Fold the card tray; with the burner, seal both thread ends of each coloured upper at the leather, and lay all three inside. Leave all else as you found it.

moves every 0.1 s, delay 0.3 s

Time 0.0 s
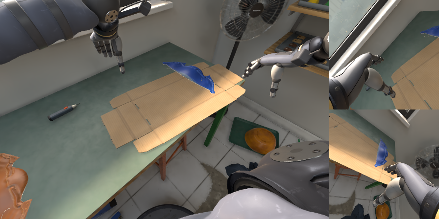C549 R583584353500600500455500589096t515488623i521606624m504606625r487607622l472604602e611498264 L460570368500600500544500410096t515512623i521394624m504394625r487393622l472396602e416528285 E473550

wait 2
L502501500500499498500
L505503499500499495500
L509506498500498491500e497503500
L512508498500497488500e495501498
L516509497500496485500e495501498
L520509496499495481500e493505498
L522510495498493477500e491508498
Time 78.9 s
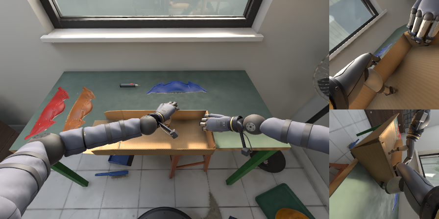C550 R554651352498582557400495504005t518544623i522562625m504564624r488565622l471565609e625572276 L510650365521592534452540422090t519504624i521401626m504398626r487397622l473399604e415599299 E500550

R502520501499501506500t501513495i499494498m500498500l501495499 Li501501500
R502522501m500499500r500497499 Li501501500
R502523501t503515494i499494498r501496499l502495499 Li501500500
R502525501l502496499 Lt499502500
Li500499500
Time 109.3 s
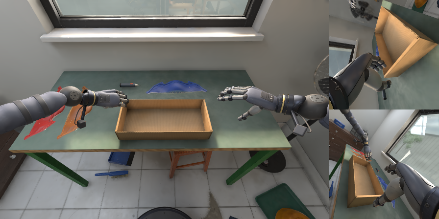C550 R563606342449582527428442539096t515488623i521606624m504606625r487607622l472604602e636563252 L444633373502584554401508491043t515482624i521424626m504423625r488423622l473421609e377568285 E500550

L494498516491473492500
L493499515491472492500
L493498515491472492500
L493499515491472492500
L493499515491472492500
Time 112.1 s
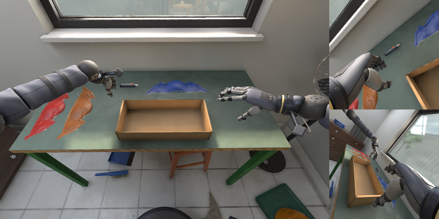C550 R563606342449582527428442539096t515488623i521606624m504606625r487603622l472603603e636563252 L434629393500600500503500400043t515482624i521424626m504423625r488423622l473421609e392569301 E500550

Rr501497481l500493467
Rl500502487
Rr500501495l501500495
Rl501500498 B503500500
B513500500
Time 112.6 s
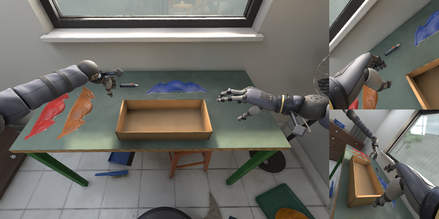C550 R563606342449582527428442539096t515488623i524606624m507606625r490540571l478539564e636563252 L434629393500600500503500400043t515482624i521424626m504423625r488423622l473421609e392569301 E500550

Rr500500499 B528500501
B542500501
L500505505 B552500501
B558500501
R500500500 B558500502
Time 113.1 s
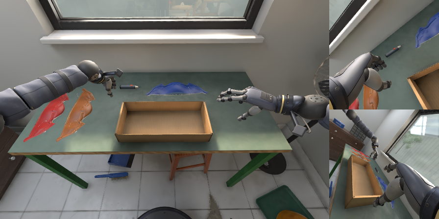C549 R563606343449582528428442539096t515488623i524606624m507606625r490540566l479539560e636563254 L434628393500600501503501400043t515482624i521424626m504423625r488423622l473421609e392569303 E500550

B553500502
B544500501
B532500501
B516500500
hold
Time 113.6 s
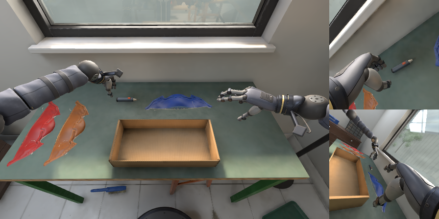C550 R563606342449582527428443539096t515488623i524606624m507606625r490540566l479539560e636563251 L434629392500600500503500400044t515482624i521424626m504423625r488423622l473421609e392569300 E500550

hold
hold
hold
hold
hold
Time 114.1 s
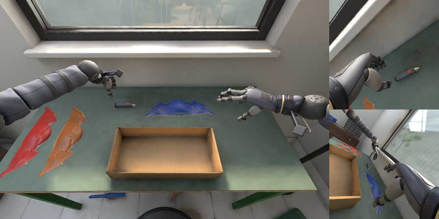C550 R563606342449582527428442539096t515488623i524606624m507606625r490540566l479539560e636563252 L434629393500600500503500400044t515482624i521424626m504423625r488423622l473421609e392569301 E500550

hold
hold
hold
hold
hold
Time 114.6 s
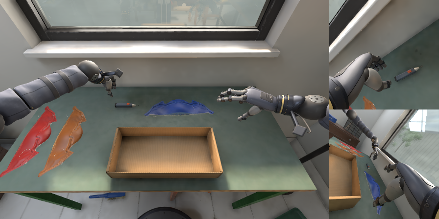C550 R563606342449582527428442539096t515488623i524606624m507606625r490540566l479539560e636563252 L434629393500600500503500400044t515482624i521424626m504423625r488423622l473421609e392569300 E500550

hold
hold
hold
hold
hold
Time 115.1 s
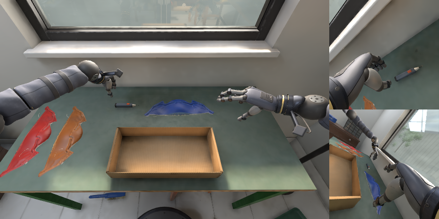C550 R563606342449582527428442539096t515488623i524606624m507606625r490540566l479539560e636563252 L434629393500600500503500400044t515482624i521424626m504423625r488423622l473421609e392569300 E500550

hold
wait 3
L501513500500501500500
L502528499500502500500
L502539499500502500500
L502540500501502500500
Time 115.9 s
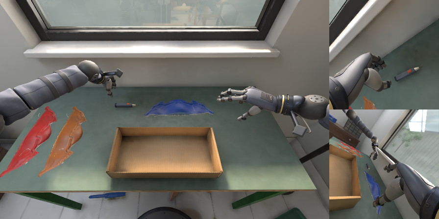C550 R563606342449582527428442539096t515488623i524606624m507606625r490540566l479539560e636563252 L434629393500600500503500400044t515482624i521424626m504423625r488423622l473421609e392569300 E500550

L501535499500502500500
L501528499
L500522500
L501520500e506506501
L500512500
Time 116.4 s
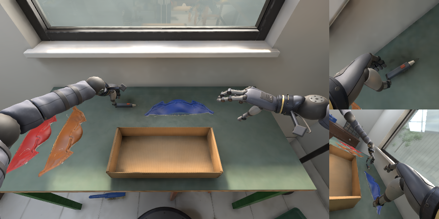C550 R563606342449582527428442539096t515488623i524606624m507606625r490540566l479539560e636563251 L435648392500600499499499400044t515482624i521424626m504423625r488423622l473421609e396578300 E500550

hold
hold
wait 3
Lt500492500i500509500m500508500r500509500l500508500
Lt500489500i500512500m500512500r500512500l500511500
Lt500489500i500513500m500512500r500513500l500511500
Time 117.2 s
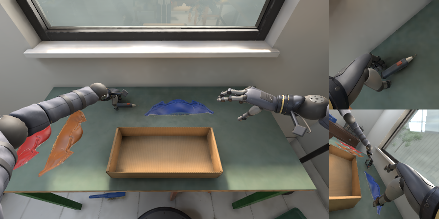C550 R563606342449582527428442539096t515488623i524606624m507606625r490540566l479539560e636563252 L435655392500600500499500400044t515482624i521424626m504423625r488423622l473421609e398580301 E500550

Lt500491500i500506500m500511500r500511500l500511500
Lt500492500i500506500m500505500r500506500l500505500
Lt500501500i500502499m500500499r500505500l500506500
Lt502487496i500510497m500503498l500504500
Lt503472488i499516493m501508496
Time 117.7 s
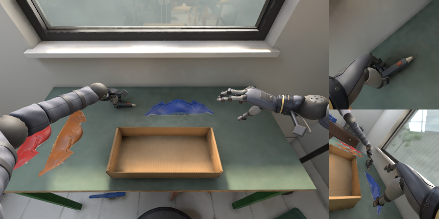C550 R563606342449582527428442539096t515488623i524606624m507606625r490540566l479539560e636563252 L435655392500600500499500400019t515471624i521437626m504437626r487439622l472436609e398580301 E500550

Lt505463483i499521492m501510496
Li499521491m501511495
Lt504465483i499524490m500513495r500502500l500501500
hold
Lt504466484l500501500
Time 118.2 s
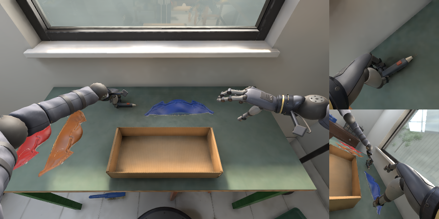C550 R563606342449582527428442539096t515488623i524606624m507606625r490540566l479539560e636563252 L435655392500600500499500400016t515468623i521437626m504437625r488442622l472441609e398580301 E500550

Lt504468485i500523491m501512495
Lt504469486
Lt503471487i501522492m501511496
R497500500500499500500t500512501i500488501m500491500 L500495499t503472488i502521492
R492500499500498501500t500517501i500483501m500487500 L501484499t503473489m501510496
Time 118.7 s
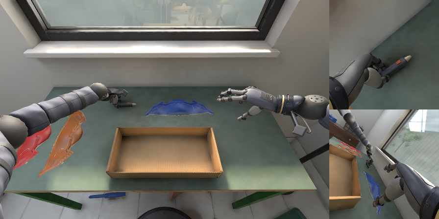C550 R563606342449582527428442539096t515488623i524606624m507606625r490540566l479539560e636563252 L435655392500600500499500400016t515468623i518437626m503437625r488444622l472442609e398580301 E500550

R487501498500496501500t500515501i500485501m500487501 L505472497t502474490i500520493
R482501497501495502500t500513500i500487500m500487500 L511463493t502475490i499519493
R478501497501495502500t500507500i500494500m500488500 L518459488
R474501497500494502500t500507500i500495500m500489500 L523455484501501499500t502475490i498517493m500510496
R472501497501492503500i500496500m500495500 L527459481503506497500t502476491i498517494e487484495
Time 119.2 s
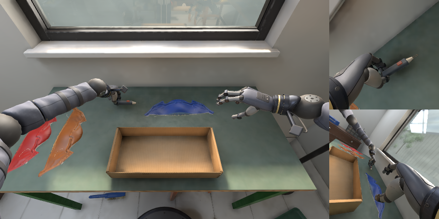C550 R559606341447581525427442536072t515504624i524589625m507593625r490540566l479539560e635565253 L437647391500600500499500400016t515469624i522438626m504437626r488444622l472442609e396578300 E500550

R470501496501491503500t500503500i500497500m500499500 L529469479506516494500
R468501496501492503500t501512499i499493500m500496499r500500498l500500498 L530480477508523491500t503476491
R467501496501492503500t500502500i500498500m500498500r500499500l500500499 L531488476510526489500
R467502496501492503500t500498500i500501500m500499500r500500501l500500501 L531492476510526488500
R468502497500491503500r500500501l500500501 L532493476510526488500
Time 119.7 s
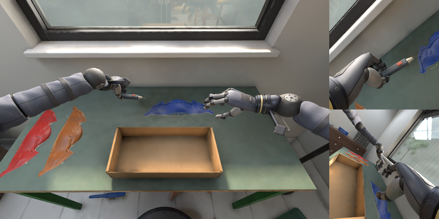C550 R544607340440578519426437525053t515513624i524581625m506581625r490540566l479539560e632571260 L451627382506600506484507402016t515469624i521438626m504437626r488444622l472442609e389571298 E500550

R470502497500492503500m500501500 L531495478510525489500
R474501498501493502500 L527495481509523490500e495492497
R476501497501494502500 L523496483508520491500
R478501497501494502500 L521495485508518492500e500505498
R480501498500495502500 L521497486508517492500e504526494
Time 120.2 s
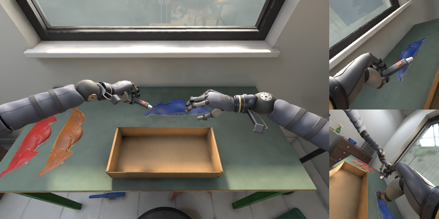C550 R527608338434575510427433513052t515513624i524580625m506580625r490540566l479539560e625580270 L468623370531594515445530422016t515469624i521438626m504437626r488444622l472442609e382571290 E500550

R482500499500496502500 L522497486507517492500e509540491
R482501498500495502500 L524496483508520492500e514545491
R482501497501495502500 L528494480510524490500e520543494
R484501498501496501500 L531494479511525489500
R487500499500497501500 L532494479511526489500
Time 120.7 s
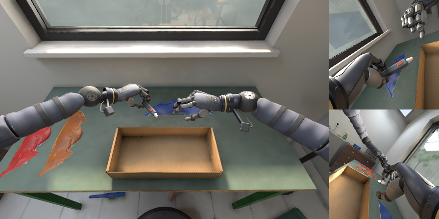C550 R516608337431572504428431505052t515513624i524580625m506580625r490540566l479539559e619585277 L480620361549586514429549448016t515469624i521438626m504437626r488444622l472442609e383579288 E500550

R489504499500498501500 L530495481510524490500
R489508499 L526495484509520491500
R489511500 L517496489506513494500
R488511500 L507498495502506498500
R488512499
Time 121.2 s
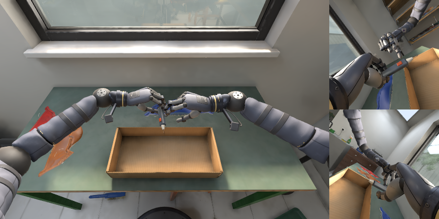C550 R508610336429571500429429501052t515513624i524580625m506580625r490540566l479539559e614589282 L497617350568573503427568492016t515469624i521438626m504437626r488444622l472442609e396597288 E500550

R488512499
R492508500
hold
hold
hold
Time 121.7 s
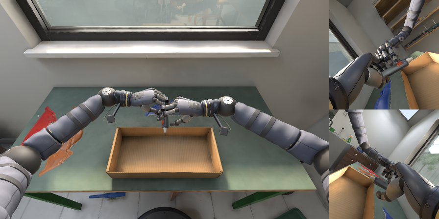C550 R502616336429571500429429501052t515513624i524580625m506580625r490540566l479539559e609593284 L500616348571571499429571501016t515469624i521438626m504437626r488444622l472442609e401600290 E500550

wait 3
R500499499
hold
hold
Rt501502500i497498500m498498500
Rt502518500i498492501m497491502
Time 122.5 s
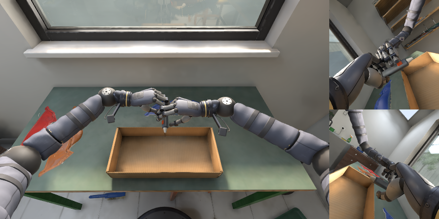C550 R502616336429571501429429501052t515513624i524580625m506580625r490540566l479539559e609593284 L500616348571571499429571501016t515469624i521438626m504437626r488444622l472442609e401600290 E500550

Rt502523500i499486499m498485497
Rt502523499i501484497m500484495
Rt503523496i500484496m501485494
Rt503527492i499484495m501486493
Rt503531489i499485495m500486493
Rt502531489i499485495
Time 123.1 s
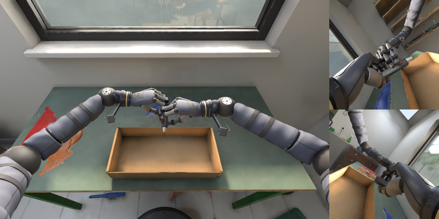C550 R502616336429571501429429501020t517532625i522568625m504566623r490540566l479539559e609593284 L500616348571571499429571501016t515469624i521438626m504437626r488444622l472442609e401600290 E500550

Rt501532488m500487493
hold
Rt501532487
hold
Lt503482494i499513495m500508496
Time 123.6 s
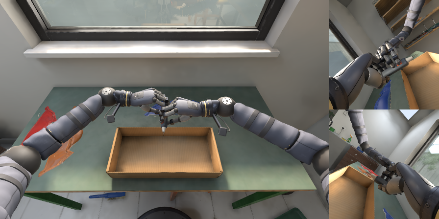C550 R502616336429571500429429501015t517534626i523566624m504563621r490540566l479539559e609593284 L500616348571571499429571501016t515469624i521438626m504437626r488444622l472442609e401600290 E500550

Lt501494499i500505499m500503499
Lt500501500i500499500m500499500r500499500l500499500
Lt500502500i500498500m500498500r500497500l500497500
Lt500503500i500497500m500497500r500496500l500496500
Lt500504500i500496500m500496500r500495500l500495500
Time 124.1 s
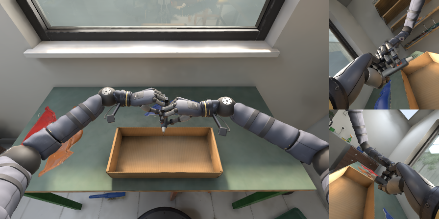C550 R502616336429571500429429501015t517534626i523566624m504563621r490540566l479539559e609593284 L500616348571571499429571501017t515469624i521438626m504436626r488444622l472442609e401600290 E500550

Lt500510500i500487499m500490499r500485500l498484500
Li500487498m500492499l499486500
Li500488498l501490500
Lt501502500i500492499m500499500r500495500l502496500
hold
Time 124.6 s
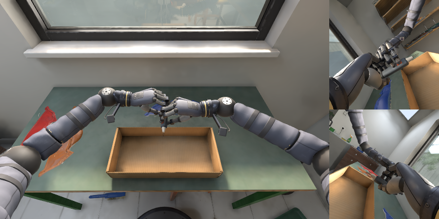C550 R502616335429570501430429501015t517534626i523566624m504562621r490540566l479539559e609593284 L500616348571571499429571501029t514475624i521432626m504430626r487436622l472434610e401600290 E500550

L501499499i500494501
hold
hold
Li501496501
L500497499
